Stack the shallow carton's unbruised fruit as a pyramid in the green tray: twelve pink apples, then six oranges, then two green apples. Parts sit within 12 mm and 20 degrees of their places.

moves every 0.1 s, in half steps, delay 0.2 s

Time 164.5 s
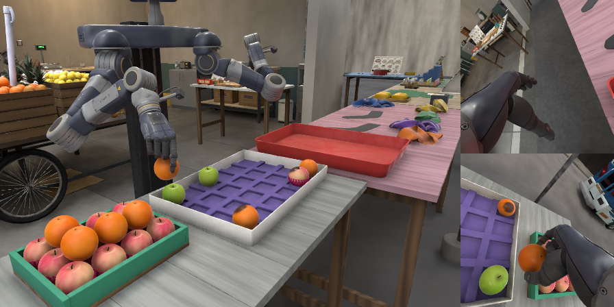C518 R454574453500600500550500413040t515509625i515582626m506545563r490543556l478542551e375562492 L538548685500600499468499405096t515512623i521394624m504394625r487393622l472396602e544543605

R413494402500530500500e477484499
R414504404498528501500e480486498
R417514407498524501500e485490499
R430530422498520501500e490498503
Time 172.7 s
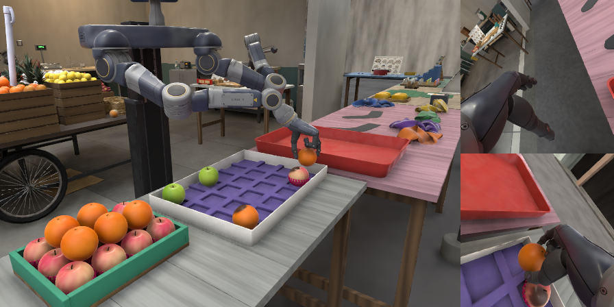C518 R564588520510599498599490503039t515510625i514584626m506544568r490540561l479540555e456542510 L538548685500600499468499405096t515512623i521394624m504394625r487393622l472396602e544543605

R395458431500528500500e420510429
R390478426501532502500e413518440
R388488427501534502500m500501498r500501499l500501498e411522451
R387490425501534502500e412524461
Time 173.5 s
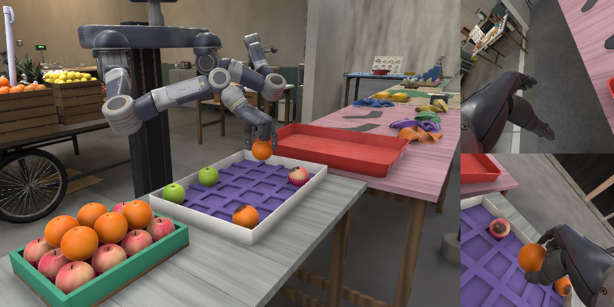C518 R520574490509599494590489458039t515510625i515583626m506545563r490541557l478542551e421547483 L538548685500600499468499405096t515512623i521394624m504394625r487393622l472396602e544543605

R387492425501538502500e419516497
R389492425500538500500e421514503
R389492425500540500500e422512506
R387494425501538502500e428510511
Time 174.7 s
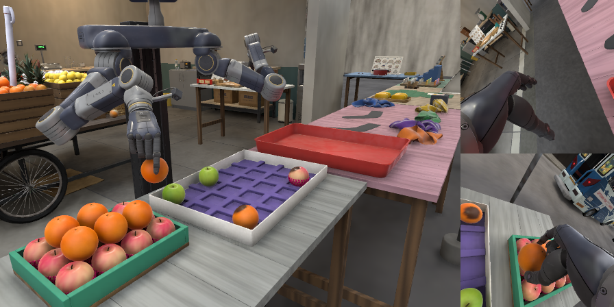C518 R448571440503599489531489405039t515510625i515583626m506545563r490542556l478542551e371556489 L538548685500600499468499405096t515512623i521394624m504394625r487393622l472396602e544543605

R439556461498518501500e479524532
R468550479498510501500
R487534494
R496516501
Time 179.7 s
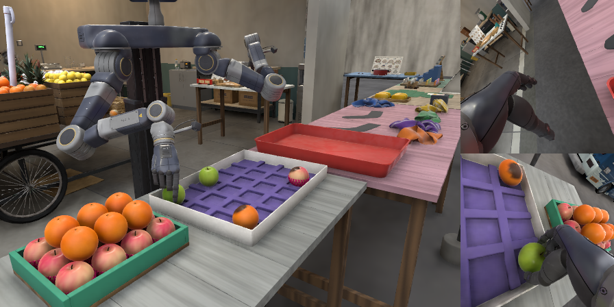C518 R457602472499600507523507403040t515509625i515585626m506543571r490540563l479540557e376573503 L538548685500600499468499405096t515512623i521394624m504394625r487393622l472396602e544543605

R497470499m500500497r500500497l500500498
R495442491t501519498m500500497l500500498
R488416483m500500497r500501497l500501498e509466457
R479400461498502501500e504452448
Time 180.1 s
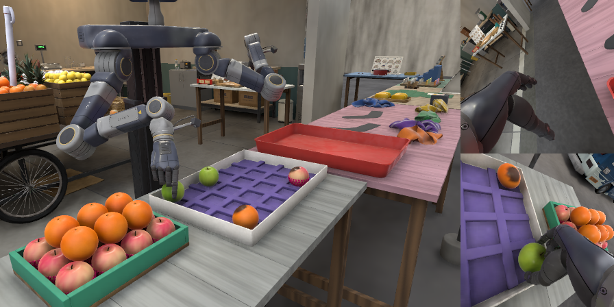C518 R456598472499600507523507403040t515509625i515585626m506543568r490540560l479540555e376572501 L538548685500600499468499405096t515512623i521394624m504394625r487393622l472396602e544543605

R468400439497502499500m500500497r500501498l500501498e495446453
R457414419497502499500e483450466
R449432403496502499500e477454474
R446450393496502499500m500502499r500501499l500501499e474460483
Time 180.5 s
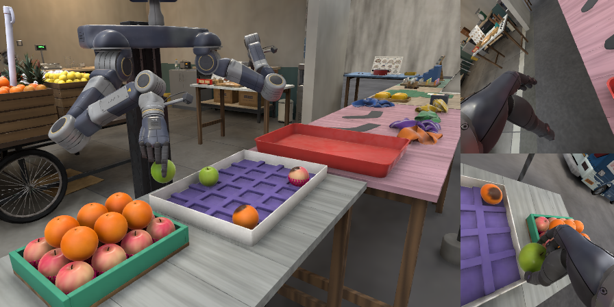C518 R451577461500600506522506403040t515509625i515585626m506544564r490541558l478541552e377563492 L538548685500600499468499405096t515512623i521394624m504394625r487393622l472396602e544543605

R443464388496504499500e475466489
R439474385e478470490
R439482385496502499500r499501499e484472490
R441490384494502500500e490472489
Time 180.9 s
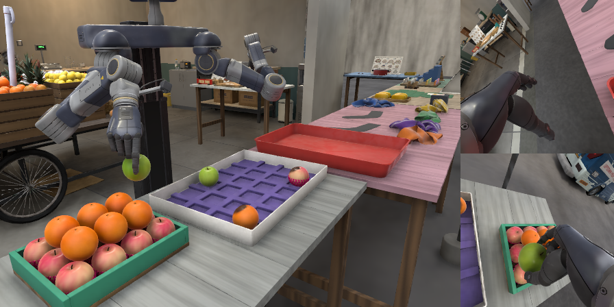C518 R440567437500600504520504402041t515509625i515585626m506545563r490542557l478542551e371554488 L538548685500600499468499405096t515512623i521394624m504394625r487393622l472396602e544543605

R443498388e498476488
R449512403496502499500e503482489
R459524421
R476530451496502501500
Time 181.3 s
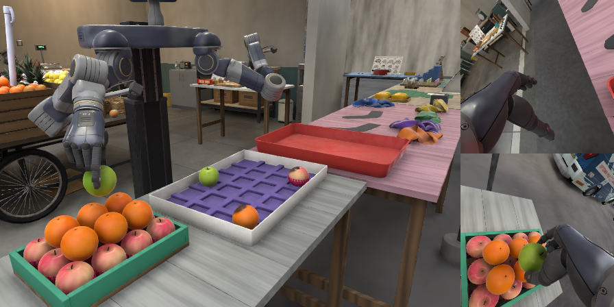C518 R427566412500600502519502402041t515509625i515585626m506545563r490542556l478542551e369548485 L538548685500600499468499405096t515512623i521394624m504394625r487393622l472396602e544543605

R489526480
R497516497
hold
hold
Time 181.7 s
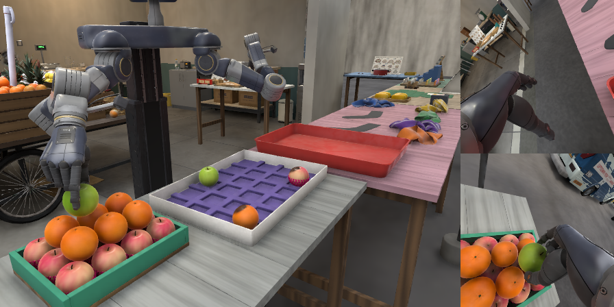C518 R423572402500600500518500402041t515509625i515585626m506545563r490542556l478542551e370547484 L538548684500600500468500405096t515512623i521394624m504394625r487393622l472396602e544543605

hold
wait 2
R501498504
hold
hold
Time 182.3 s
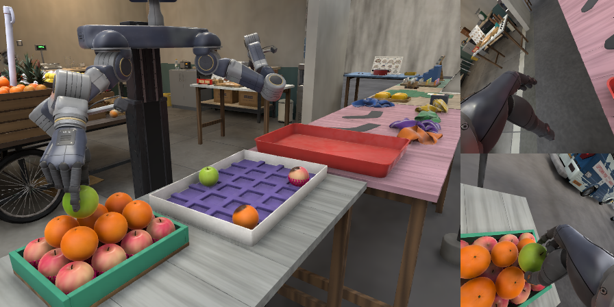C518 R423572402500600500518500402041t515509625i515585626m506545563r490542556l478542551e370548484 L538548685500600500468500405096t515512623i521394624m504394625r487393622l472396602e544543605

hold
R499506503
R499512504
R499516504
R499516503t501514499i501486499
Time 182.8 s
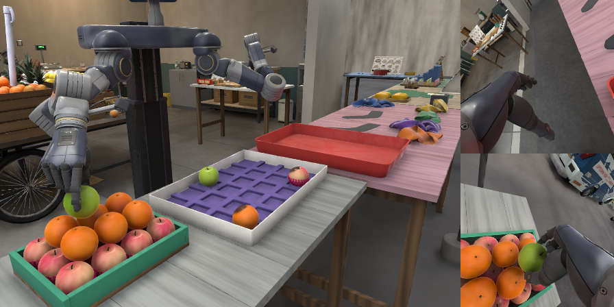C518 R423573402500600500518500402041t515509625i515585626m506545563r490542556l478542551e370548485 L538548685500600499468499405096t515512623i521394624m504394625r487393622l472396602e544543605

R499510503t500505500i500495500
R498504501t500499500i500501500
Rt500498500i500502500
R499498503t500497500i500502500
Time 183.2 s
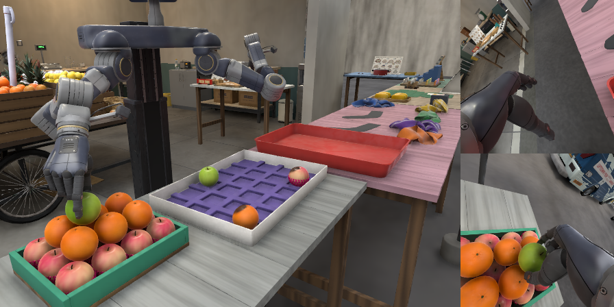C518 R423577403500600500518500402042t515509625i515586626m506545563r490542556l478542551e370550486 L538548685500600500468500405096t515512623i521394624m504394625r487393622l472396602e544543605

R499486504t500498500
R502470508t500495500i500504500m500500501r500500501
R511448522499494498500t500494500i500505500m500499505r500498503l500500503
R523438545500486500500m500499506r500498506l501498505e490480495
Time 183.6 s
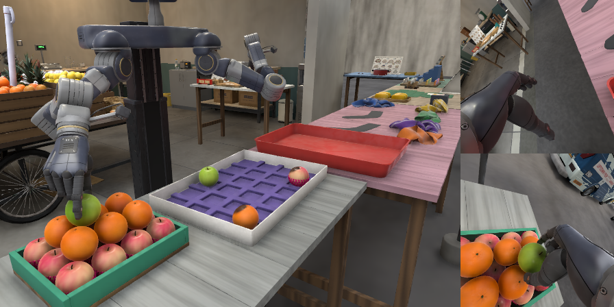C518 R423577403500600500518500402046t515506625i515588626m506545563r490542556l478542551e370550486 L538548685500600499468499405096t515512623i521394624m504394625r487393622l472396602e544543605

R539462576500474500500m500500506r500499504l501497504e484498507
R554496602502462499500m500500506r500500503l501498504e485524520
R560520613502454499500i500501500m500499505r500500502l501499503e490540526
R562528614500450500500m500499504e493542530
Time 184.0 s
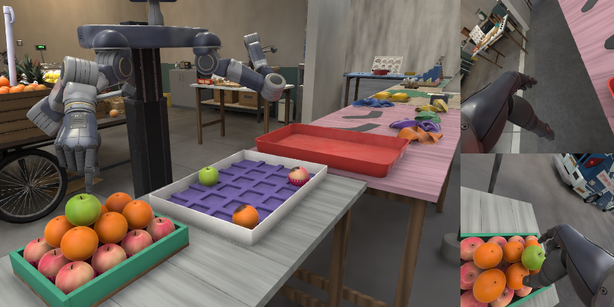C518 R428566412500600499528499404053t515500625i515593626m506545569r490540561l478540555e368548486 L538548685500600500468500405096t515512623i521394624m504394625r487393622l472396602e544543605

R562532614502448499500r500500502l500500502e497538528
R562530614502444499500r500500502e502534525
R562530614502442499500r500500502e504530520
R563530616500440500500r500500502
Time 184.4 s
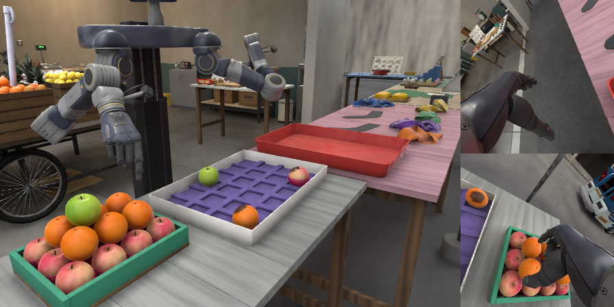C518 R442571437500600499561499420054t515500625i515594626m506544574r490540563l479539558e366556492 L538548685500600500468500405096t515512623i521394624m504394625r487393622l472396602e544543605

R562530614500440500500
R562530614502442499500
R561530615502444499500e523514501
R561530615502446499500e528510495
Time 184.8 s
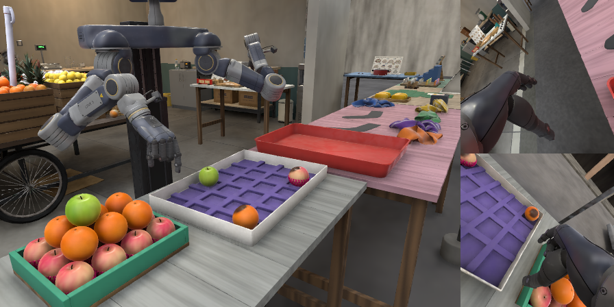C518 R456578462500600499589500454054t515500625i515594626m506544574r490540566l478539559e367563496 L538548685500600499468499405096t515512623i521394624m504394625r487393622l472396602e544543605

R560530613502450499500e538510494
R559530609500456500500e544512492
R554526600500464500500e546510493
R544522584502474499500e542508495
